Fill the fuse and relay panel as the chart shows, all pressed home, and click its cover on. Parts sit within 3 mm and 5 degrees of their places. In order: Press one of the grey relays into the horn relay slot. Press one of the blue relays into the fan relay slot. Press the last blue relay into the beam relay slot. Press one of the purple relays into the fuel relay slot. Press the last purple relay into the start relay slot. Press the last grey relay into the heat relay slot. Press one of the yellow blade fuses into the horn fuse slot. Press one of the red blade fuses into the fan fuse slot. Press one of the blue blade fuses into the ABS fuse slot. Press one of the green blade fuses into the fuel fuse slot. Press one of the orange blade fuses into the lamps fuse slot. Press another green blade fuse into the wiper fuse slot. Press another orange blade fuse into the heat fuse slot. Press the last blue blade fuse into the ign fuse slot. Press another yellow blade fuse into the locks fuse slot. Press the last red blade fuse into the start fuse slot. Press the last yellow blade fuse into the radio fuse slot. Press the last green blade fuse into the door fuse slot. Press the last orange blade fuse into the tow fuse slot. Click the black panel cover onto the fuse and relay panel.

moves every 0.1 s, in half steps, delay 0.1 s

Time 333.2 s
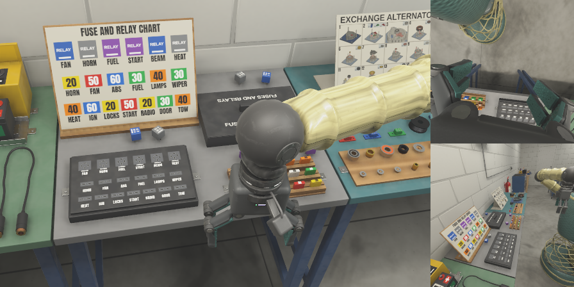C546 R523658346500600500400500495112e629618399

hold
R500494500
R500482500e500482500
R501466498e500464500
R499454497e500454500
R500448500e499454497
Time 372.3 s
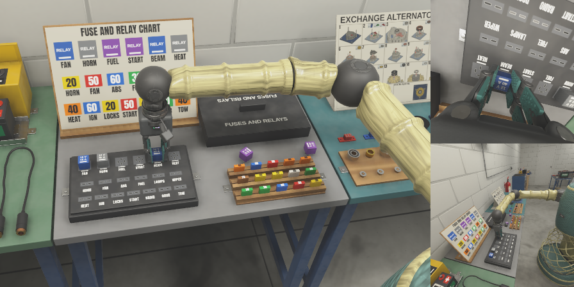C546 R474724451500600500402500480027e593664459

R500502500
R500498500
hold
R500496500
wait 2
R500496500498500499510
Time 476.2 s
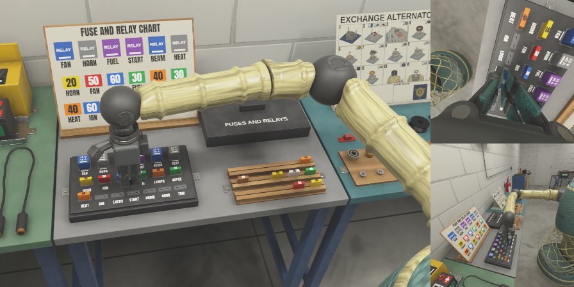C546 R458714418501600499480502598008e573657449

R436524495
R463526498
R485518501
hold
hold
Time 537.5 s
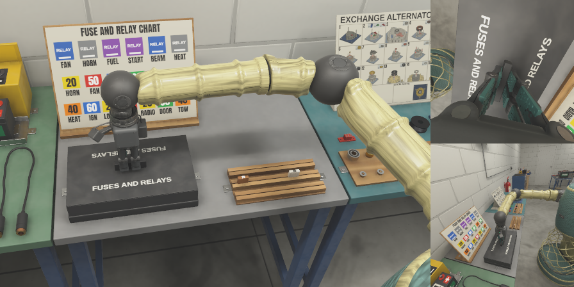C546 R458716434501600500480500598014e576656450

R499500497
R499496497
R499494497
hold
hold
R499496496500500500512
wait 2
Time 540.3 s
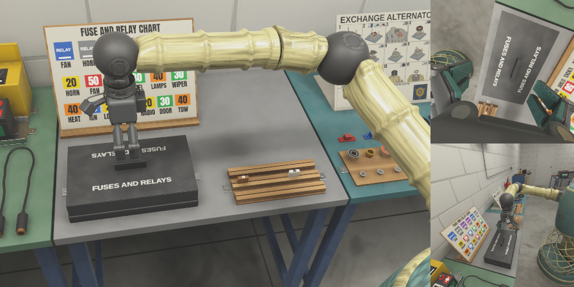C546 R461684421500600500480500598112e577639447

hold
hold
hold
hold
hold
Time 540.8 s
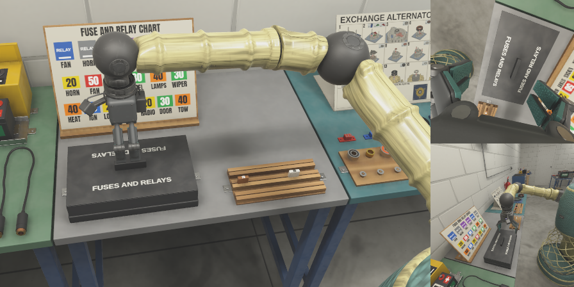C546 R461684421500600500480500598112e577639447

done
